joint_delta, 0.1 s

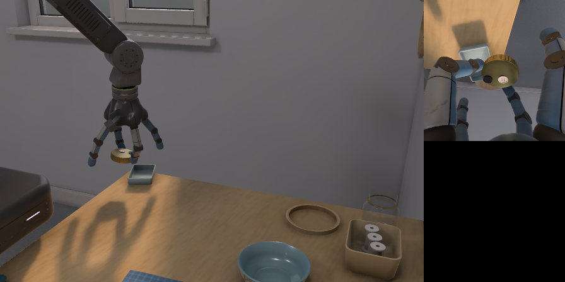R joints -90 23 -24 116 -157 -43 85, 155 416 810, -8 8 -99, -83 55 11, 48, tips 0 -32 145, 91 0 144, 0 31 145, -89 0 145. Camera 713 -430 1220, -34 87 -36, 93 37 0

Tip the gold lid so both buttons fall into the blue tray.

R502517498484514482491485t500506499i500500500m500491497r499500500
